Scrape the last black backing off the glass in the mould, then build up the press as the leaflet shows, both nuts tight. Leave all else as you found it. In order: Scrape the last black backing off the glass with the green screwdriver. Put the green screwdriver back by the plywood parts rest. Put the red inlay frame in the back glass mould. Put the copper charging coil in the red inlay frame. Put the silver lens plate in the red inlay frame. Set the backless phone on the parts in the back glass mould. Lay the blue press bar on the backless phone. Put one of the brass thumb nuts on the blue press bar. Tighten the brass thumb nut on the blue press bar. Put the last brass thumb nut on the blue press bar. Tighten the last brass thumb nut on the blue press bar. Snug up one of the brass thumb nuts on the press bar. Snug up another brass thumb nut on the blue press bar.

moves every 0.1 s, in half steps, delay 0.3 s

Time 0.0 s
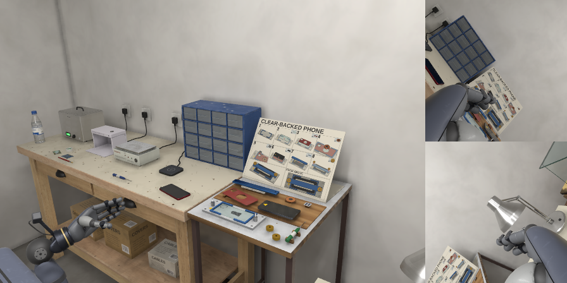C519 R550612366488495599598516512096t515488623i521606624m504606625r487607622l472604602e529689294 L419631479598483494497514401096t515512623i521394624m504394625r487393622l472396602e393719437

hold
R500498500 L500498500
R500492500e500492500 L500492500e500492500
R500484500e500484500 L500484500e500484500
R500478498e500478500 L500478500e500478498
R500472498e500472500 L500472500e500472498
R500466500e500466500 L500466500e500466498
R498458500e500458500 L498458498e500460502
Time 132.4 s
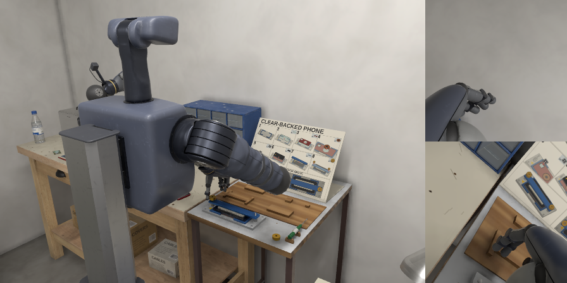C519 R496663570500600500561500579079t522499624i523593625m507593625r490540566l478539560e542616497 L424544616597483515518514403096t515512623i521394624m504394625r487393622l472396602e407632570

R522500503t494500500
R522500495t495497500
R520498487t496494500
R515500481t496493499
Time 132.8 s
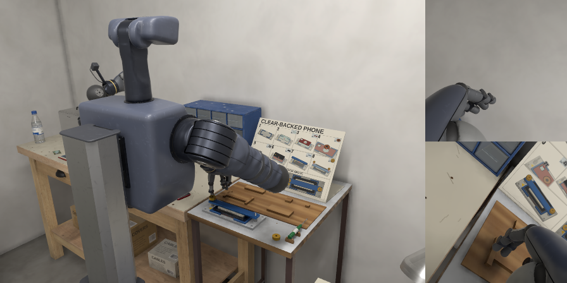C519 R499663573500600500561500579068t517510625i523593625m507593625r490540566l478539560e543615498 L424544616597483515518514402096t515512623i521394624m504394625r487393622l472396602e407632570

R507500478t496492499
R497500478t498491499
R489500480t499489499
R481502487t501489499
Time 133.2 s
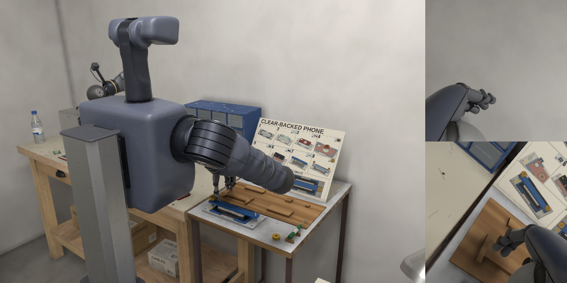C519 R503663570500600500562500579070t513508625i523593625m507593625r490540566l478539560e546616494 L425544616597483515518513402096t515512623i521394624m504394625r487393622l472396602e407632570

R474500495t503489499e490500510
R470500501t506491499
R476500505t509494500
Rt512499501
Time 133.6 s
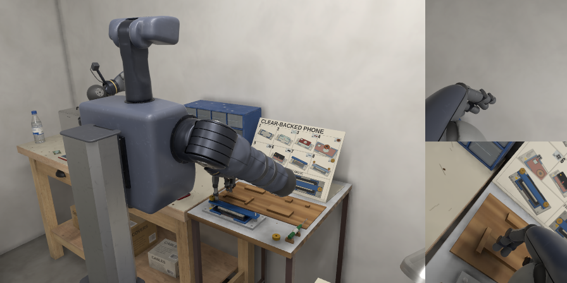C519 R500663568501600500561500579078t507500624i523593625m507593625r490540566l478539560e546616494 L425544616597483515518514402096t515512623i521394624m504394625r487393622l472396602e407632570

Rt512503501
Rt511505501
Rt509508501
Rt507509501
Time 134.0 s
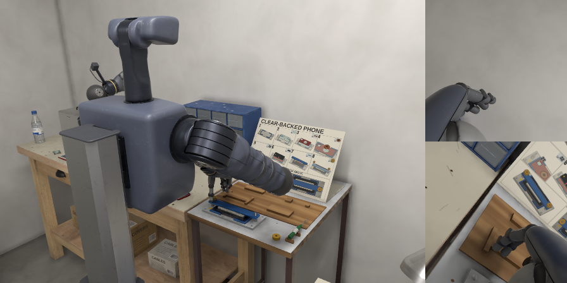C519 R498663567500600500561500579086t512492623i523593625m507593625r490540566l478539560e544616495 L424544616597483515518514403096t515512623i521394624m504394625r487393622l472396602e407632570

Rt505510501
Rt504511501
R502498508t502512501
Rt501513501
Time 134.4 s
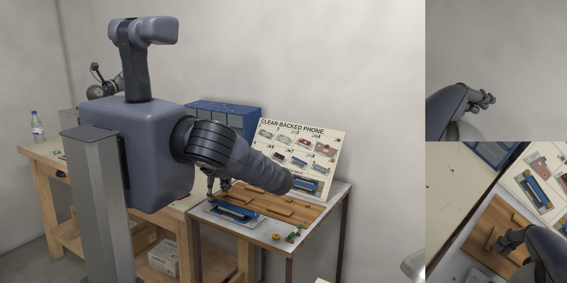C519 R497663567500600500561500579084t518494624i523593625m507593625r490540566l478539560e544616495 L424544616597483515518514403096t515512623i521394624m504394625r487393622l472396602e407632570

R502498510t500513501
R499498518t499514501
R497498526t499515501
R503500528t498516501
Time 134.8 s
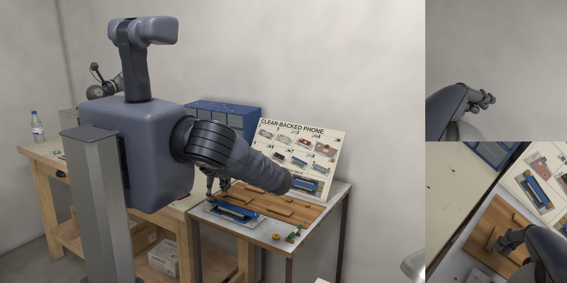C519 R497663567500600500561500579083t519495624i523593625m507593625r490540566l478539560e544617495 L424544616597483515518514403096t515512623i521394624m504394625r487393622l472396602e407632570

R511500524t495515501
R519500515t494511500
R520500507t493504500
R522498499t495498500
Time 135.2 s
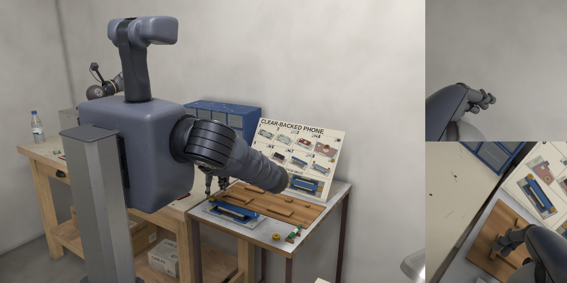C519 R496663572500600500561500579070t520508625i523593625m507593625r490540566l478539560e542616498 L424544616597483515518513403096t515512623i521394624m504394625r487393622l472396602e407632570

R520498491t499491500
R515500485t501490500
R509500482t501490500
R501502478t500489499
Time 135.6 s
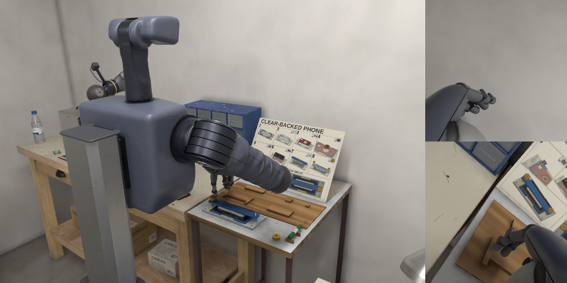C519 R501663573500600500561500579069t514509625i523593625m507593625r490540566l478539560e544615496 L425544616597483515518514403096t515512623i521394624m504394625r487393622l472396602e408632570

R493502476t498488499e506500494
R481502481t499486498
R474500489t501485498
R470500499t504487498
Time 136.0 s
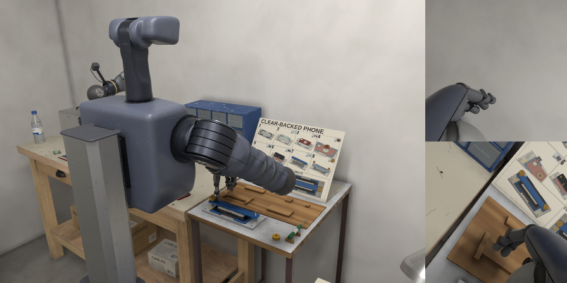C519 R503663569500600500562500579070t514508625i523593625m507593625r490540566l478539560e546616493 L425544616597483515518514402096t515512623i521394624m504394625r487393622l472396602e407632570

R472500505t507491499
R480498505t510496500
Rt511501501
Rt511504501
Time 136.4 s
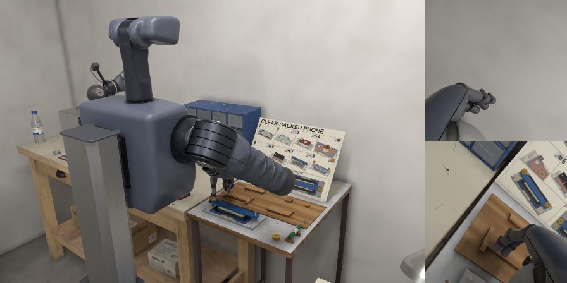C519 R499663568500600500561500579086t508492622i523593625m507593625r490540566l478539560e545616495 L425544616597483515518514402096t515512623i521394624m504394625r487393622l472396602e407632570

Rt507507501
R496500508t506508501
R493500516t506509501
R491500524t506510501
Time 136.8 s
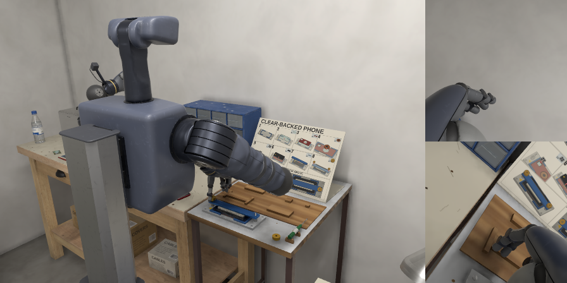C519 R497663567500600500561500579086t515492623i523593625m507593625r490540566l478539560e544617495 L424544616597483515518514403096t515512623i521394624m504394625r487393622l472396602e407632570

R497500530t506511501
R505500526t502512501
Rt497509501
Rt496505500
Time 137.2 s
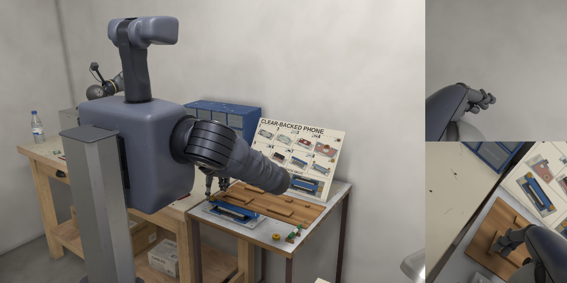C519 R496663571500600500561500579081t522497624i523593625m507593625r490540566l478539560e542616497 L424544616597483515518514403096t515512623i521394624m504394625r487393622l472396602e407632570

R500498498t495502500
Rt494500500
R500496504t494507500i500493500m500493501
R500482510500496500500t495512500i500488500m500488501
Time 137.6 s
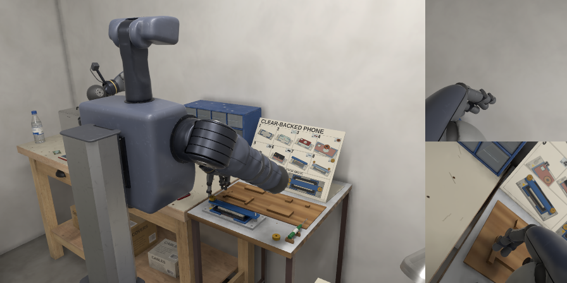C519 R496663573500600500561500579071t521507624i523593625m507593625r490540566l478539560e541616498 L424544616597483515518514403096t515512623i521394624m504394625r487393622l472396602e407632570

R498474510500490500500i500488500m500488500
R496484502500478500500t499508500i500488500m500488500e518482499
R496496492500468500500t500502500i500495500m500495500e530484487
R498500490500466500500t500502500i500495500m500495500e531486481
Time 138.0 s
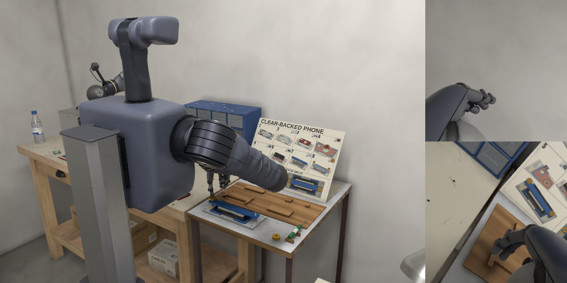C519 R496659574500600500559500581051t515516625i523582625m507582626r490540566l478539560e542615499 L424544616597483515518514402096t515512623i521394624m504394625r487393622l472396602e407632570

R498500490500466500500i500498500l500500499
R498500490500466500500t499500500
R496500490500464502500t500504499i500498499m500498499
R496500490500464502500t500501500i500499500m500499500l501500500
